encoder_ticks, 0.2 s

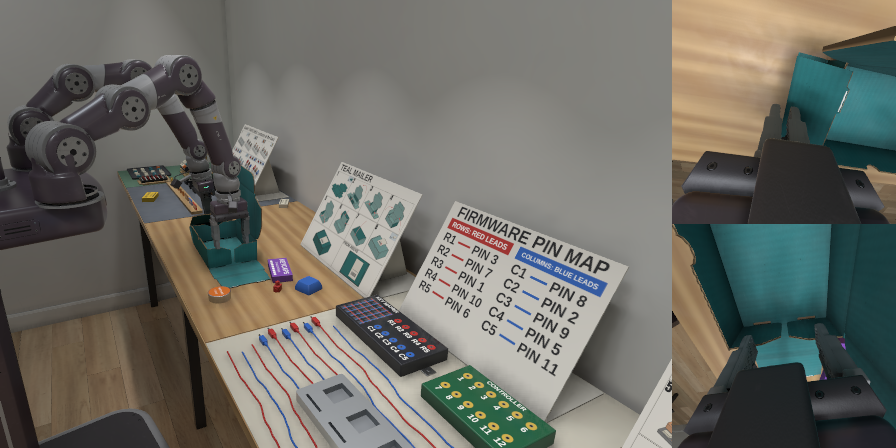R joints -12 63 -9 106 0 19 -70, 466 -100 875, 0 0 -100, 99 -14 0, 76. L joints -3 47 26 80 1 20 -8, 517 160 880, 12 -2 -99, -19 -98 -1, 11. Torso joints 782. Base. Camera -109 -1305 1396, 59 73 -34, 78 -62 1
1908,2764,1948,3256,2046,2269,1257,76,2008,2577,2347,2963,2062,2274,1952,11,782,0,0,2048

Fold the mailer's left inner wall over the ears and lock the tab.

1908,2772,1950,3256,2049,2261,1255,76,1990,2471,2443,3055,2044,2045,1987,14,781,0,0,2048
